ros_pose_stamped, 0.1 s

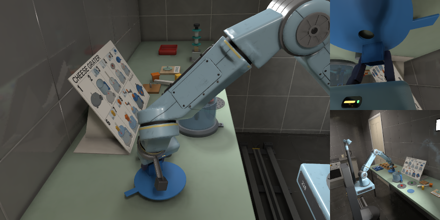R 647 33 63, 26 -34 -91, 80 60 0, 41. Base. Camera 526 567 536, 10 -87 -49, -99 -10 -4
pose: {position: {x: 0.6471, y: 0.0333, z: 0.0628}, orientation: {x: 0.435, y: 0.874, z: -0.096, w: 0.195}}
gripper: {position: 0.0409}
base: {forward: 0.0000, left: 0.0000, turn_left: 0.000}

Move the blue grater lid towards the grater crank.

pose: {position: {x: 0.5904, y: 0.0053, z: 0.0628}, orientation: {x: 0.565, y: 0.795, z: -0.130, w: 0.177}}
gripper: {position: 0.0314}
